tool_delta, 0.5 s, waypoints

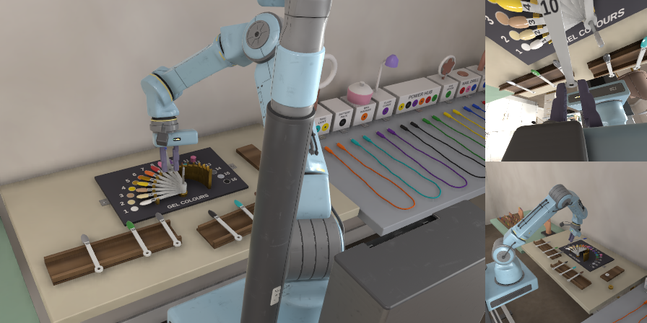R -123 750 1070, 11 93 -36, 96 0 29, 17. Base. Camera 1679, 5 56 83, 100 -8 0

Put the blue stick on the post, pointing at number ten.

R536541495501500503483 B500501500
